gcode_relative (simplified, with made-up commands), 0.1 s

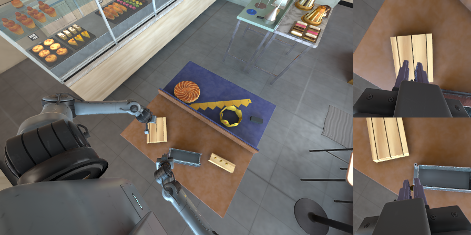R 220 167 173, 34 39 -86, 79 -61 3, 11. L 300 427 173, 20 16 -97, 62 -78 0, 17. Base. Camera 199 45 1022, 27 31 -91, 75 -66 0

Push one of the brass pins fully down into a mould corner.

T1 G91 G1 X-0.1 Y0.1 Z-4.6 A0.4 B0.0 C0.0 S7.7
